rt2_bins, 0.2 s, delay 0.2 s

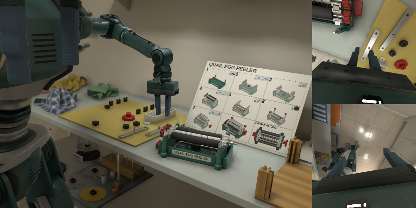R 303 -373 1243, 0 0 -100, 0 -100 0, 110. L 348 391 944, 6 -1 -100, -94 33 -6, 28. Base. Camera 481 -707 1304, -14 95 -28, 99 16 4

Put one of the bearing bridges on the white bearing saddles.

0 128 128 128 128 128 128 0 127 130 124 129 130 124 190 128 128 128
